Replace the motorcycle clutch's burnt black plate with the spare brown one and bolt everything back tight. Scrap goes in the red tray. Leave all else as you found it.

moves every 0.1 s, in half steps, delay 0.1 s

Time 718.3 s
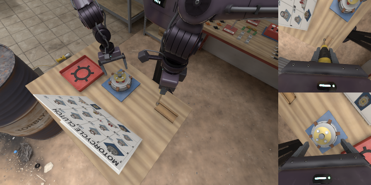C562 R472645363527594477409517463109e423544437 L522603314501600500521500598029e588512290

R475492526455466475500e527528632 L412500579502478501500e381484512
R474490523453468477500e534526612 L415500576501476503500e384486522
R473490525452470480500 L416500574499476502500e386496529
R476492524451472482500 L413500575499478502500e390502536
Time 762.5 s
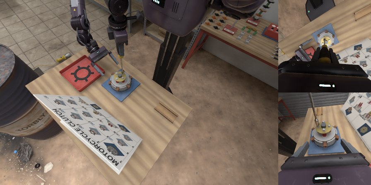C562 R464653370564554445435500424109e429555459 L484610363499600499538500407029e533509315

L501498503499386502500
L501498503499386502500
L499498502500384500500e490528493
L498500499500386500500e493506502
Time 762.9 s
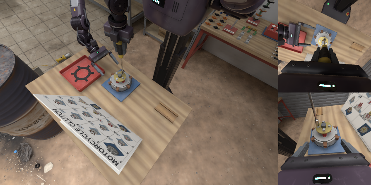C562 R464653370564554445435500424109e429555459 L483610363499600499595500470029e531514313

L499500502502386501500e495504503
L500498500502386501500e499498504
L501498498500384500500e497502501
L501498498500384500500e499498502
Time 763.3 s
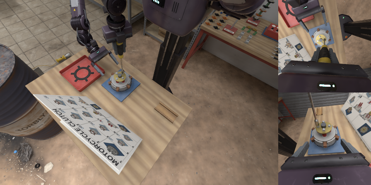C562 R464653370564554445435500424109e429554459 L482610363501600499578500563029e530515313

L503498499500386500500
L503498497500394500500e501500498
L503500499502434501500e503490505
L504500501502478501500
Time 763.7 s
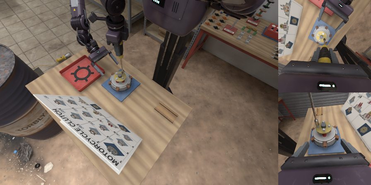C562 R464653370564554445435500424109e428555459 L482611363501600500518499598029e531515313

L504502501500496500500
L504504501
L504506499
L504508499
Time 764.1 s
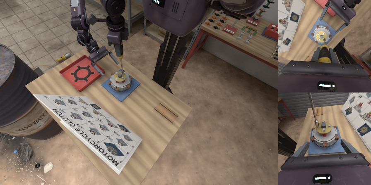C562 R464653370564554445435500424109e429555459 L482611363501600500516500599029e531515313

hold
hold
L503500497500490500500
L503496497499482502500
L503496497499486502500
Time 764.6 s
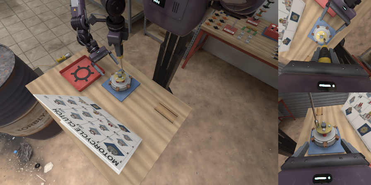C562 R464653370564554445435500424109e429555459 L482611362501600500511499599029e531516312

L504500499500496500500
L506502502500510500500
L503504503500520500500
L504504501498524499500
